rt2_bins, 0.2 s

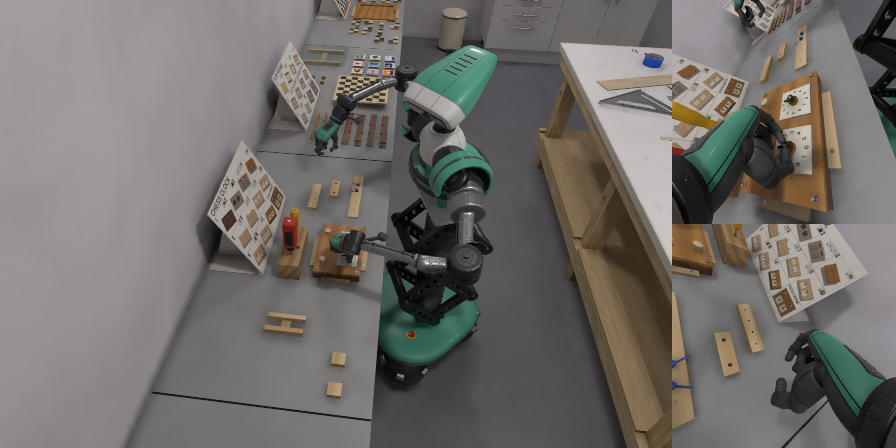R 390 -300 995, 1 -1 -100, 90 43 0, 16, tips 17 25 107, 17 69 108, 6 43 74, -10 41 66, -22 39 60. L 410 208 914, 1 -7 -100, -13 99 -8, 1, tips 17 -34 106, 19 -57 107, 7 -44 65, -10 -42 58, -22 -41 52. Base. Camera 661 1355 2155, -14 -72 -68, -98 18 1

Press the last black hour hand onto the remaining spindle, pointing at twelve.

0 128 128 128 128 128 128 212 128 128 128 128 128 128 128 128 128 128 128 128 128 128 128 128 128 128 128 128 128 255 128 128 128 128 128 128 128 126 127 128 127 127 128 128 127 128 128 128
